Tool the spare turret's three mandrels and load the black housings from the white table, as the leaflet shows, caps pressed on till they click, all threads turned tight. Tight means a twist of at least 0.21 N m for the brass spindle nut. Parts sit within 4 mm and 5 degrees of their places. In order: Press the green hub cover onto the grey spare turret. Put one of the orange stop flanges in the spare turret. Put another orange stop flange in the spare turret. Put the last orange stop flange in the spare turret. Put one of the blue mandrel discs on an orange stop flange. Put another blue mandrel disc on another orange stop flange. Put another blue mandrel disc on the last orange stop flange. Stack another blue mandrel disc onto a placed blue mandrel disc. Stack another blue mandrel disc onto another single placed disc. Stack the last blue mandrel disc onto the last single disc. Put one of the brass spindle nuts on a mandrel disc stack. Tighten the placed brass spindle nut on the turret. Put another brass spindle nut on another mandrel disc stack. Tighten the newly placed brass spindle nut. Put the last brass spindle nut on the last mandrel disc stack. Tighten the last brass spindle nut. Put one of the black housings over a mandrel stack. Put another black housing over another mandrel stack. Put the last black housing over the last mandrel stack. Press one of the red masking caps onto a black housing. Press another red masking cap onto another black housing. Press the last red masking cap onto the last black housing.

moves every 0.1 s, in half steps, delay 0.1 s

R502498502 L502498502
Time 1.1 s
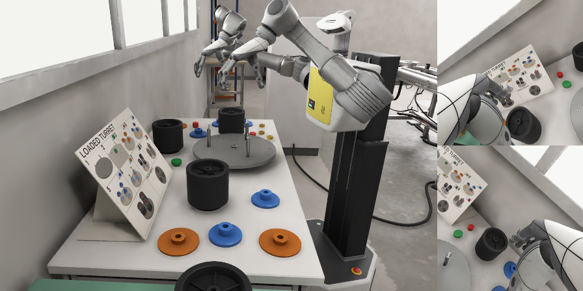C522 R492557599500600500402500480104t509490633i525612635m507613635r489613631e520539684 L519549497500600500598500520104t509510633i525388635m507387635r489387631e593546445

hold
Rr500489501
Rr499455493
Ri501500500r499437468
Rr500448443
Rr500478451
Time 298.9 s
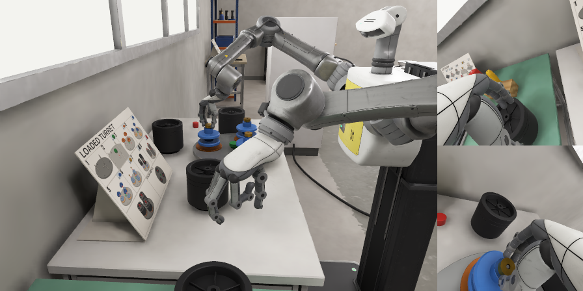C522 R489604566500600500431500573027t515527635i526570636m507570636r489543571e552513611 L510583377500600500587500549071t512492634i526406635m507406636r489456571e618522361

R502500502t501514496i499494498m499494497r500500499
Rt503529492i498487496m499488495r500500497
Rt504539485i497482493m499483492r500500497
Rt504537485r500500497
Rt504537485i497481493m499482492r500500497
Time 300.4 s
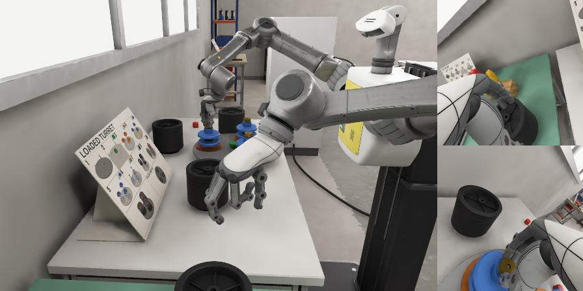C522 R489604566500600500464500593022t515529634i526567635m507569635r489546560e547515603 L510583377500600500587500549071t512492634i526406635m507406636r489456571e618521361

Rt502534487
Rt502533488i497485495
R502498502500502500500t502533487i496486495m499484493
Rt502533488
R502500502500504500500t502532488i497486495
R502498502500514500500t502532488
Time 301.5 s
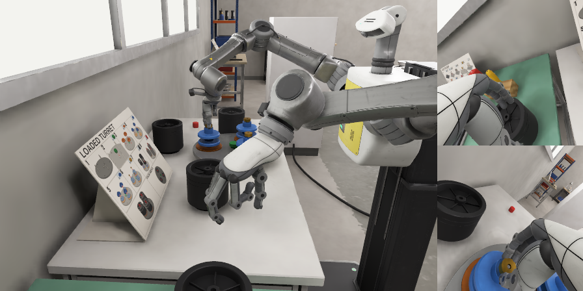C522 R489604566500600500492500600022t515529634i526566635m507569635r489547560e543518598 L510583377500600500587500549071t512492634i526406635m507406636r489456571e618521361

Rt502532488
Rt502532488
R504498502500502500500t502532488
R504498502500514500500t501532488
R504498502500528500500t501532488
R504498502500536500500t501532488
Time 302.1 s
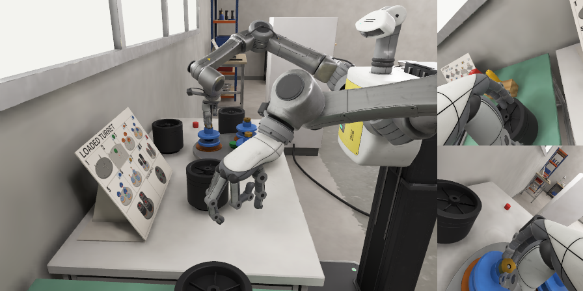C522 R489604566500600501500499600022t515529634i526567635m507569635r489547560e542519597 L510583377500600500587500549071t512492634i526406635m507406636r489456571e619521361

R504498502500536500500t501532488
R504498502500526500500t501532488
Rt501532488
Rt501532488
Rt501532488i497487495
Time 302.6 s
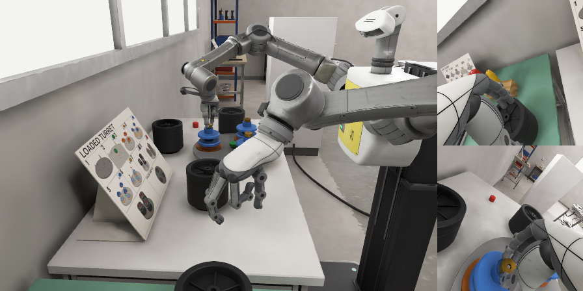C522 R488604567500600501520499598022t515529634i526566635m507570635r489547560e541521595 L510583377500600500587500549071t512492634i526406635m507406636r489456571e619521361

Rt501532488
R506498502498514502500t501532488e494504490
R506498500498528502500t501532488
R506498500500536500500t501533488
R506498500500534498500t501532488
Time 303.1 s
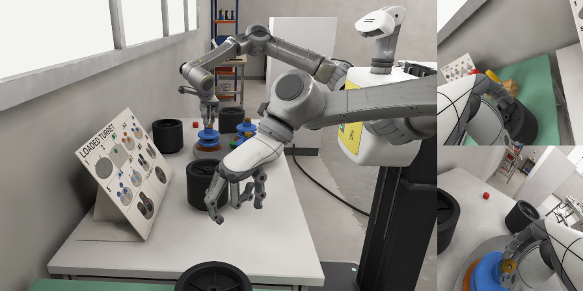C522 R488604567499600500536500593021t515530634i526565634m507570635r489547560e540522594 L510583377500600500587500549071t512492634i526406635m507406636r489456571e619521361

R508498498500524500500t501533487m499481492
Rt501532487
Rt501532487i497490496
Rt501532487
Rt500526491i497492497m499484493
Rt500510498i499497499m500493498
Rt500499500i501500500m500499500
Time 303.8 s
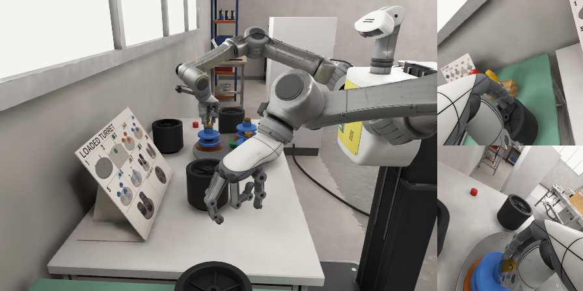C522 R488604567499600501545500589021t515530634i526565634m507571636r489547560e539523593 L510583377500600500587500549071t512492634i526406635m507406636r489456571e619521361

Rm499500500
Ri499500500m499500500
Rt500500499i499500499m500501499
R502500502t500499500i499501499m500503500
R502500502t499497500i499504500m500504500r500499503
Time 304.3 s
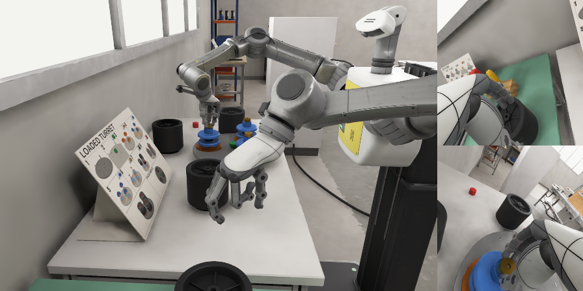C522 R489604566500600501545500589027t515528634i527569635m507573636r489547560e539524593 L510583377500600500587500549071t512492634i526406635m507406636r489456571e619521361

R502498502498498500500i499506500m500502500r500499505
R504498502500478500500t500499500i498506500r500499506
R504498502500456500500i499503500r500499506
R504498502500438500500i500501501r500498505
R502498500500430500500r500498504
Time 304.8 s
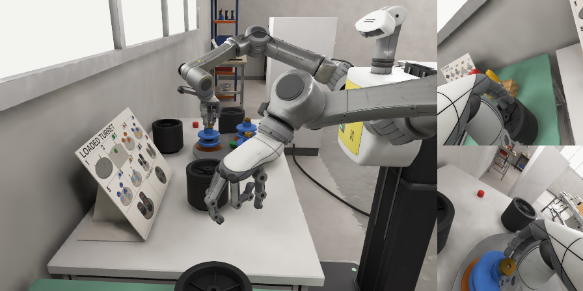C522 R489604566500600500526500597034t514525634i525575635m507575636r489545568e541520595 L510583377500600500587500549071t512492634i526406635m507406636r489456571e619521361

R502498502500428500500
R502498502500428500500
R504498502500432500500r500500501e525476531
R504498502500442500500
R504498502500464502500
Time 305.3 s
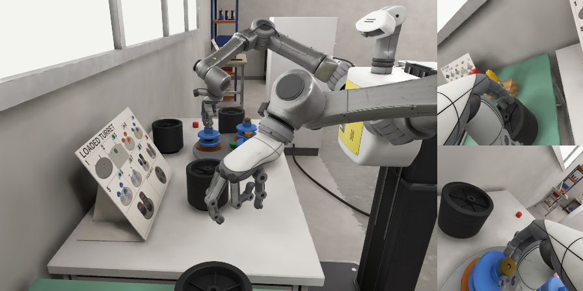C522 R489604566500600501463500593034t514525634i526575636m507575636r489544571e547514603 L510583377500600500587500549071t512492634i526406635m507406636r489456571e618521361

R502498502498486502500
hold
hold
R502498500500500500500i500498500m500498500
Rt501504501i500494500m500495500
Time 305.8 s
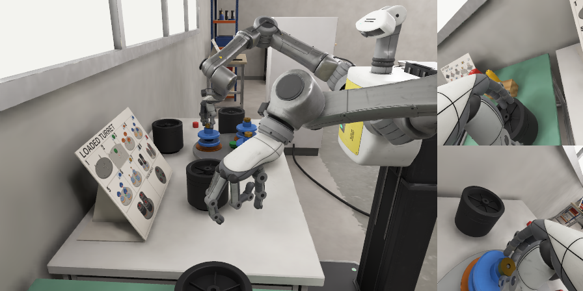C522 R489604566500600500453500588034t514525634i526575636m507575636r489544571e548514605 L510583377500600500587500549071t512492634i526406635m507406636r489456571e618521361

Rt501507501m500494500
Rt502510501i500494500m500494500
Rt500501500m500499500
Rt501513496i499493498m500493497r500500499
Rt503527490i497487495m499487494r500500497
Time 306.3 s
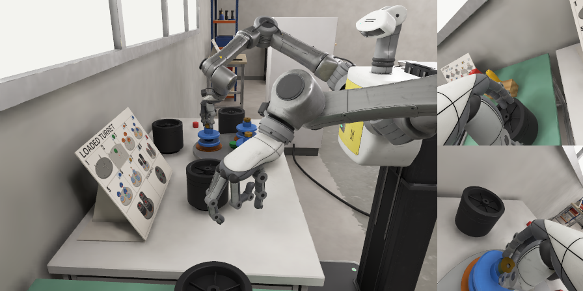C522 R489604566500600500453500588026t515528635i526570636m507571636r489544571e548514605 L510583377500600500587500549071t512492634i526406635m507406636r489456571e618521361

Rt504533487i497484494m499484493
Rt504535486i497483494m499484493r500500497
Rt504536484i497482493m500483492r500500497
R502498504500502500500t504536484r500500497
R502498504500516500500t504535485r500500497
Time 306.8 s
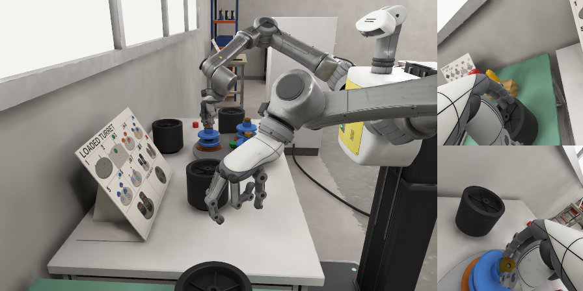C522 R489604566500600500453500588022t515531634i526569635m507570635r489544567e548514605 L510583377500600500587500549071t512492634i526406635m507406636r489456571e618521361

R502498504500530500500t504535486i497483494r500501497
R502498502500538500500t504535486i497484494m498484493r500501497
R502498502500542500500t503535486r500501497
R502498502500542500500t503534487i497485495m499484493
R502498504500540500500t503533487m500485493r500501498
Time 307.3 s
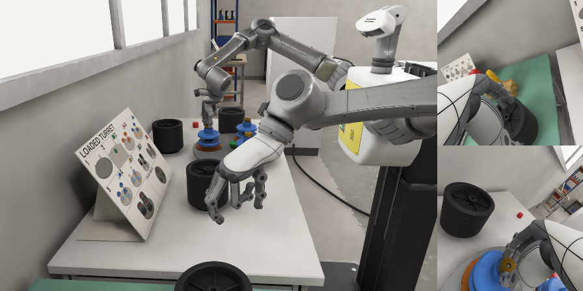C522 R489604566500600500479500598023t515530634i526568635m506570635r489545562e545516600 L510583377500600500587500549071t512492634i526406635m507406636r489456571e618521361

R504498504500528500500t503533487i497486495
Rt503532488r500502499
Rt503532488i497489496m499483493
Rt503532488i497488496
R508498502500502500500t503532487
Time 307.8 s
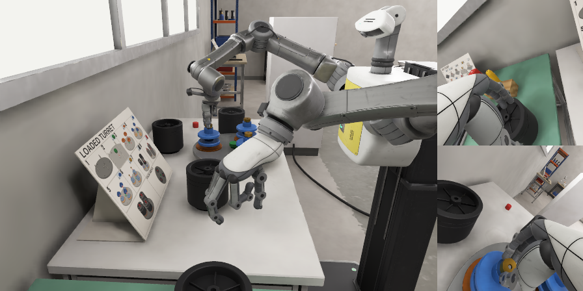C522 R488604566500600500494500600022t515530634i526566635m507571635r489547560e543518598 L510583377500600500587500549071t512492634i526406635m507406636r489456571e619521361

R510498502500514500500t503532488
R510498502500528500500t503532488
R510498502500536498500t503532488
R510498502500536498500t503531488
R508498502500524500500t503532488
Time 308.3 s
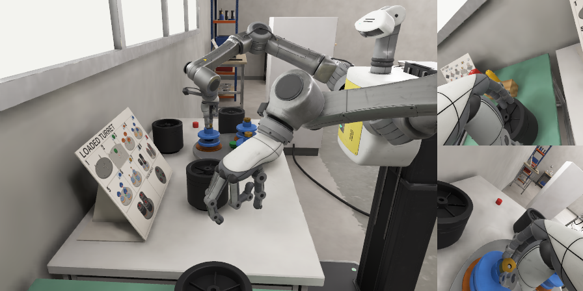C522 R489604566500600500516500599022t515530634i526567635m507570635r489547560e541520596 L510583377500600500587500549071t512492634i526406635m507406636r489456571e619521361

Rt503532488m499484493
Rt503531488
Rt503531488m499485493
R506498502500504500500t503531488
R506498502500516500500t503531488
R506498502498528500500t503531488
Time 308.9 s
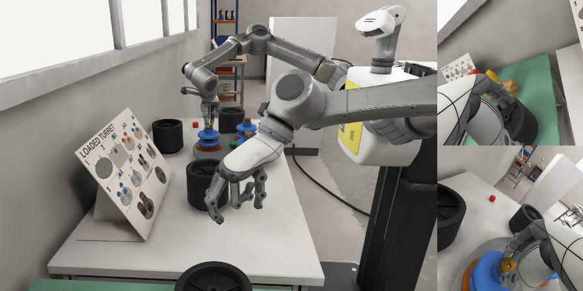C522 R489604566499600501521499598023t515530634i526568635m507570635r489547560e541521595 L510583377500600500587500549071t512492634i526406635m507406636r489456571e619521361

R506498500498536500500t503532488m499485494
R506498500500536500500t503532488i497486495
R506500500500526498500t503532488e491512484
Rt503531488m499483493
R510498498t503531488i497489496
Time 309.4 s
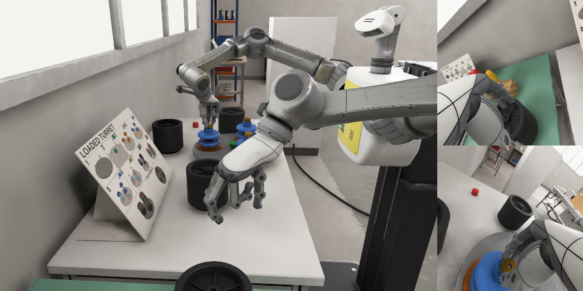C522 R488604567500600501545499589022t515531634i527566635m507571635r489547560e539523593 L510583377500600500587500549071t512492634i526406635m507406636r489456571e619521361

Rt503532488
Rt502526491i497491496m499486494
Rt501510497i499496499m500494498
Rt500499500i501500500m500500501
Ri500501500m500501500
hold
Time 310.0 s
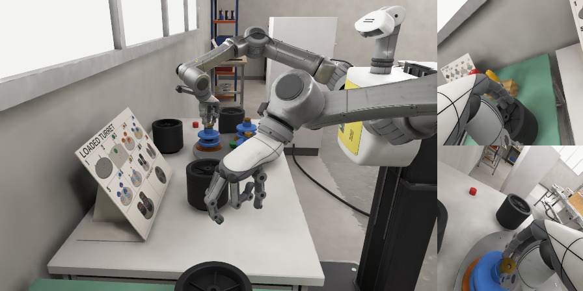C522 R489604566500600501545499589027t515528634i528569635m507572636r489547560e539523593 L510583377500600500587500549071t512492634i526406635m507406636r489456571e619521361

Rt500500499i499500499m500501499
Rt500499500i499501500m500503500
Rt500497500i499504500m500504500r500499503
R502498502500496500500i499505500m500502500r500499505
R502498502500478500500t500499500i499504500r500499506
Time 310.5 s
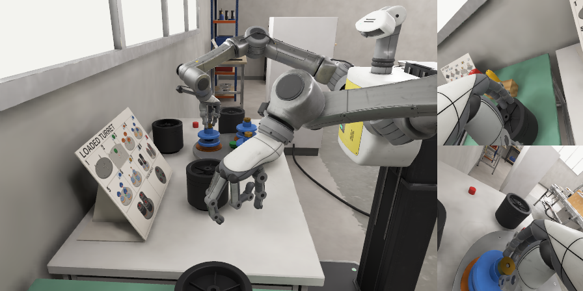C522 R489604566500600501544499590033t514525634i526574635m507576635r489546563e539523593 L510583377500600500587500549071t512492634i526406635m507406636r489456571e619521361

R502498502500456502500r500499506
R502498504500428502500t500501500r500498505
R504498504500408500500i500499500r500498504
R504498502500398500500
R502498502500398500500
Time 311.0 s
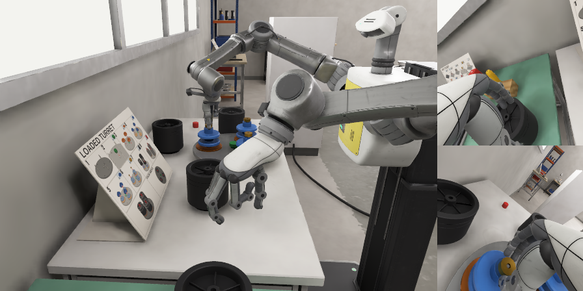C522 R489604566500600500480500598033t515526634i526575635m507575635r489544570e545516600 L510583377500600500587500549071t512492634i526406635m507406636r489456571e619521361

R502496502500412500500r500500501e536478550
R502496502500432500500
R502498502498462500500
R502500502498486502500
hold
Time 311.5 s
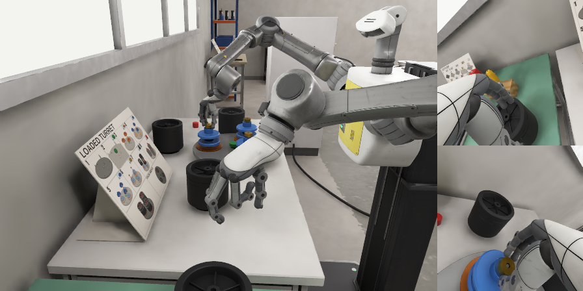C522 R489604566500600500434500576033t515526634i526575635m507575635r489544571e551513609 L510583377500600500587500549071t512492634i526406635m507406636r489456571e618522361

hold
R504498502
hold
R504498502
R504498502
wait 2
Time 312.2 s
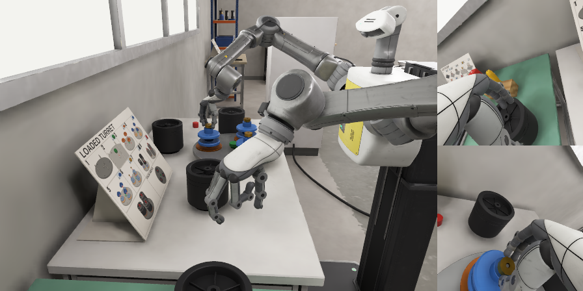C522 R489604567499600500435500576033t515526634i526575635m507575635r489544571e552513610 L510583377500600500587500549071t512492634i526406635m507406636r489456571e618521361

Rt500501500i500499500m500498500
Rt501504500i500496500m500495500
Rt501507500i500493500m500495500
Rt501509500i500496500m500495500
Rt500501500i500499500m500499500
Rt501512496i499494498m499494497r500500499
Rt503526490i498486495m499487494r500500497
Rt504537484i497481493m499482491
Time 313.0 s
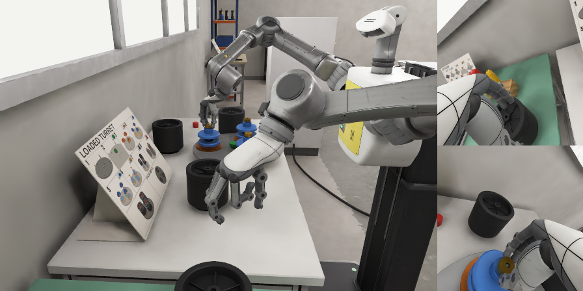C522 R489604567500600500435500576025t515529634i526571635m507570635r489544571e552513610 L510583377500600500587500549071t512492634i526406635m507406636r489456571e618522361

Rt504536485m499484493r500500497
R502496502500500500500t504536485r500500497
Rt504536485i497481494r500500497
Rt504536485r500500497
R502498502500502500500t504536485i497481493m500486494r500501497
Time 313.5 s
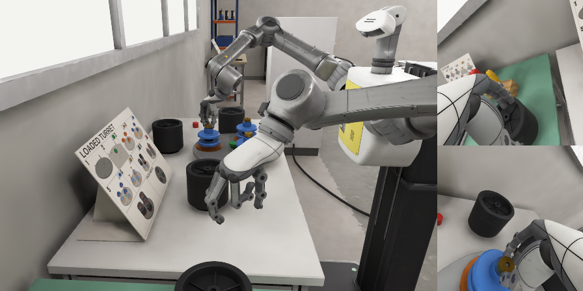C522 R490604567500600500435500576022t515531634i526570635m506568634r489544566e552513610 L510583377500600500587500549071t512492634i526406635m507406636r489456571e618522361

R500498502500514500500t503536485r500501497
R500498502500530500500t503536485r500501497
R502498502500538500500t503536485
R500498500500542500500t503536485m500487495r500501498
R500498500500542500500t503536485
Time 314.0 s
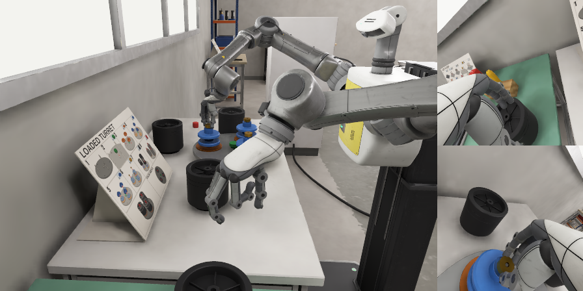C522 R490604567500600500451500587022t515530634i527570635m506567634r489545561e548514605 L510583377500600500587500549071t512492634i526406635m507406636r489456571e618522361

R502498502500540500500t503535485r500501499
R504498502500526500500t503535486i497483494
R504498502500512500500t503535486m500485493
Rt503534486
Rt503534486
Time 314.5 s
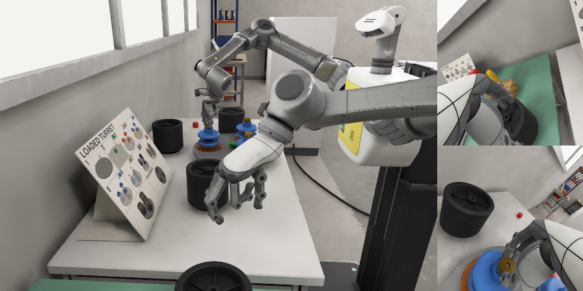C522 R489604566500600500472500596022t515531634i527569635m506569635r489546560e546516602 L510583377500600500587500549071t512492634i526406635m507406636r489456571e619521361

R504498504500504500500t502534486
R504498504500514500500t502534486
R504498502500528502500t503534486
R504498502500536502500t503534486
R504500502500538500500t503534486e485510475
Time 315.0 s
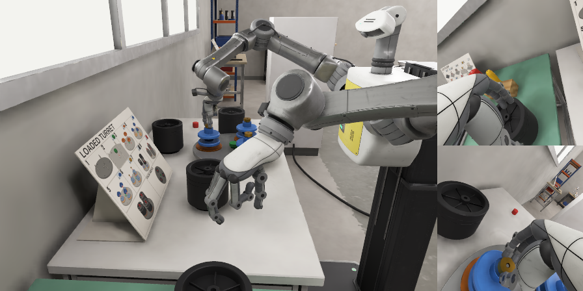C522 R489604566499600501487499599023t515530634i528569635m507570635r489546560e544517599 L510583377500600500587500549071t512492634i526406635m507406636r489456571e619521361

R504498504500526500500t503534486
R500498502500512500500t503534486i495482494m500487495
Rt503534486m500488495
Rt503534486
Rt502527490i497485495m499491496
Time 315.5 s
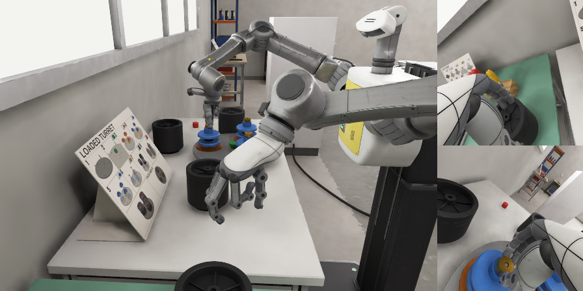C522 R490604566500600501498499600022t515531634i526570635m507567634r489546560e543517597 L510583377500600500587500549071t512492634i526406635m507406636r489456571e618522361

R500496504t500511498i499494499m500496499
R500492504t500499500i501500500m500501500
R500490502i500501500
R498486502
R494466504t500501500i500501500m500501500
R486448507500494500500t500499500i500503500m500502500
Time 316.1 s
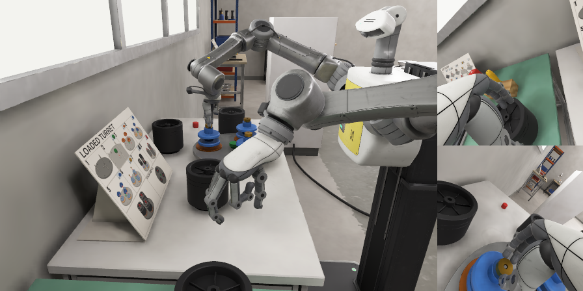C522 R489600567500600501498499600026t515528634i527571635m507569635r489546560e544516597 L510583377500600500587500549071t512492634i526406635m507406636r489456571e618521361

R453454518500482500500t499495500i500506500m500507500r500499503
R417474528500472500500t499492500i499509500m500510500r500499506
R396490537500468500500t499491500i499510500m500512500r500499506
R390496537500464502500t498491500i499511500m500511501r500499506
R392496537500464504500t498490500i500511500m500511501r500499505
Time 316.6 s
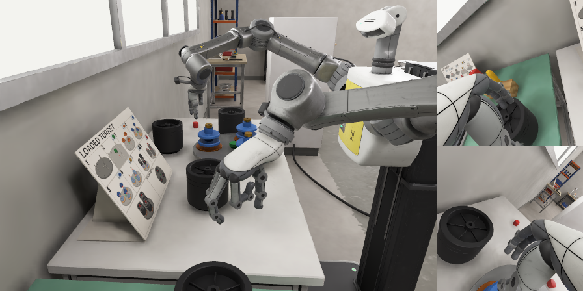C522 R468594573502600500475500597050t513518634i526585636m507583635r489545567e542518596 L510583377500600500587500549071t512492634i526406635m507406636r489456571e618522361

R394494537500464504500t498490500i500511500m500511500r500499504
R396496537500464504500t498489500i500511500m500511500
R400504537500466504500m500508500
R429522527500476504500i500503500
R463536514500486504500
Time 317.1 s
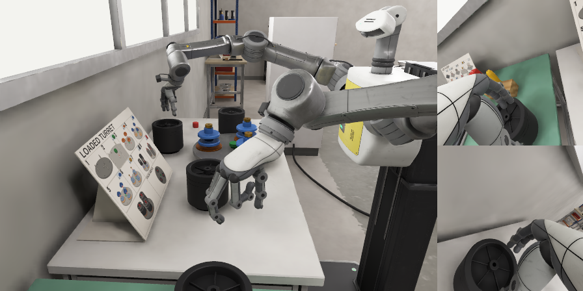C522 R443595582502600500449501586078t511504634i526599636m507598636r489544571e536530591 L510583377500600500587500549071t512492634i526406635m507406636r489456571e619521361

R488528505
R500512502
hold
hold
hold
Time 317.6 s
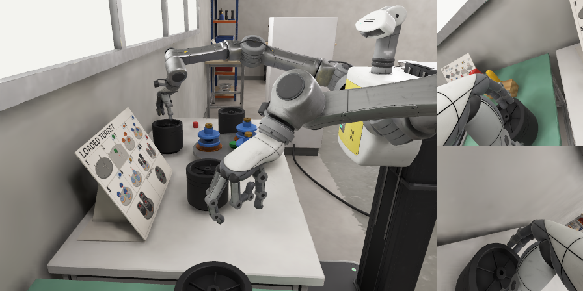C522 R441599582500600500447500585079t511504634i526599636m507598636r489544571e536532591 L510583377500600500587500549071t512492634i526406635m507406636r489456571e619521361

hold
R502498502
R502498502
hold
R502500500
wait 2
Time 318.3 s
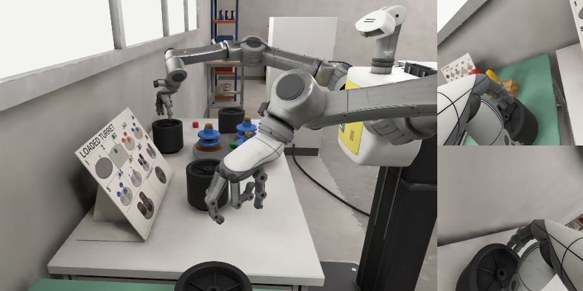C522 R440599582500600500447500585079t511504634i526599636m507598636r489544571e535533591 L510583377500600500587500549071t512492634i526406635m507406636r489456571e619521361

Rt500499499i500502499
Rt498490499i500513496m500507498r500500505
Rt497476495i500525490m500519494r498507525
Rt496464486i499532484m500535484r496542548
Rt497469483i499527483m499533481r498583537
Rt498481486i499518486m499520486r501583511
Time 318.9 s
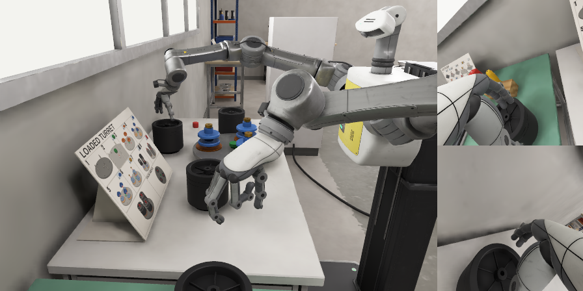C522 R440599582500600500447500585104t507477627i525629622m507626625r487567614e535532591 L510583377500600500587500549071t512492634i526406635m507406636r489456571e619521361

Ri500509492m500511491
Rm500505496r502518492
Rt500497496r501511493
hold
R504502502500504500500t500502501i500497503m500497503r500498503
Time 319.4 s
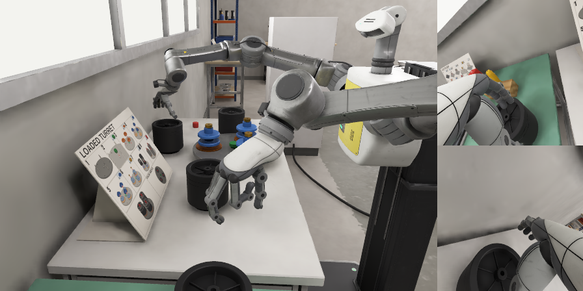C522 R440599582500600500447500585104t506461615i525642612m507642612r489641610e535532591 L510583377500600500587500549071t512492634i526406635m507406636r489456571e619521361

R504512504502514500500t501506504i500494507m500493507r500491509
R502524504502524502500t501508508i500491509m500491509r500488511
R500536504502528502500t501511509i500490509m500490509r500489509
R502544504502524500500t501512508i500489509m500489509r500489508
R504550504502514500500t501512505i500489508m500489508r500490507
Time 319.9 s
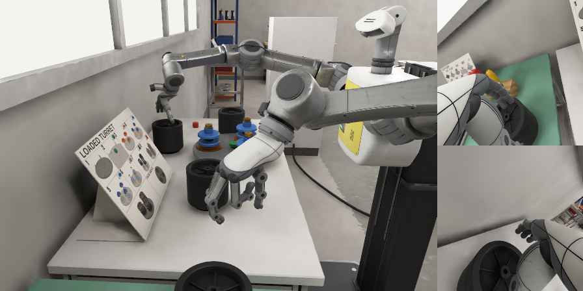C522 R440605583500600501462499592104t507471624i525631622m506631623r489628622e532539584 L510583377500600500587500549071t512492634i526406635m507406636r489456571e619521361

R504540502i500489508m500489508r500490507
R504522502i500489507m500495504r500498501
Rt499505503i499496501m500499499r500496501
Rt499501500r501496501
Rt499502501i498496500m500500498r501498500
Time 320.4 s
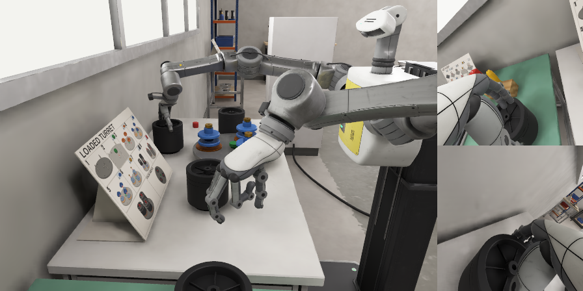C522 R440611583499600502466497594104t507476627i526624629m506624629r488622626e531542583 L511583377500600500587500549071t512492634i526406635m507406636r489456571e618521361

Rt499507503i499492503m500495502r501499500
Rt500511505m500494503
Rt500512505
Rt500514505i498492503m500496501
Rt500515505m500495501
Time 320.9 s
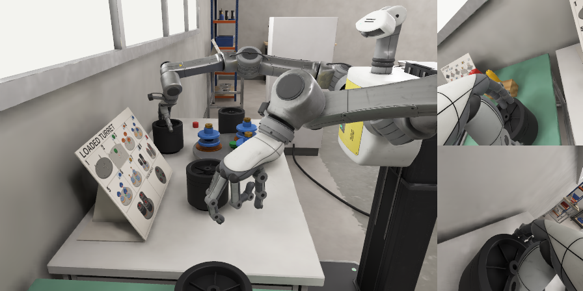C522 R440611583499600502466498594104t507477627i525623629m506623629r488623626e531543583 L510583377500600500587500549071t512492634i526406635m507406636r489456571e619521361

Rt500515506i498491504r501498501
Rt500516506i498490504m500494502
Rt500517506i498489504r502497501
Rt500519506i498488504r502496501
Rt500520506m500493501
Rt500521507i498487504
Rt500521507m500492501
Rt500522507i497486505m500492502
Rt500525508
Rt500526508i497485505r502496501
Rt500527508m500491502
Rt500528508i497483505
Rt500529508m500490502r502495502
Rt500530508i497482505
Rt500531508r502494502
R504492500t500532508i497481506m500489502r502493502
R504472500t500533508
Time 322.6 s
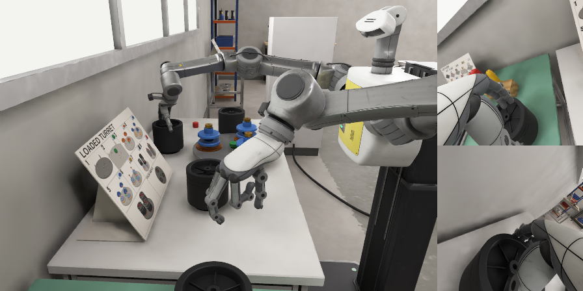C522 R440611583499600502465498594104t507478627i525623629m506624630r489623626e532542583 L510583377500600500587500549071t512492634i526406635m507406636r489456571e618521361

R506442500t500534508i497480506m500488502
R512412499500496502500t500535508i497479506
R522396495500492500500t500536508i497478506r502492502
R534396492500488500500t500536508
R549406484498482500500t500536508i496478506
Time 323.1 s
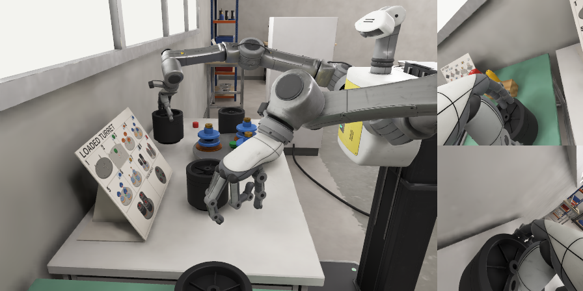C522 R443593582499600502462498592104t507479628i525623629m506623630r488622626e536528588 L510583377500600500587500549071t512492634i526406635m507406636r489456571e619521361

R563418479498476498500t500536508e544420544
R575428476500470498500t500536508
R585442472500468498500t500536508r503493502
R590452468500466498500t500536508m501488502
R592462468500464498500t500536508
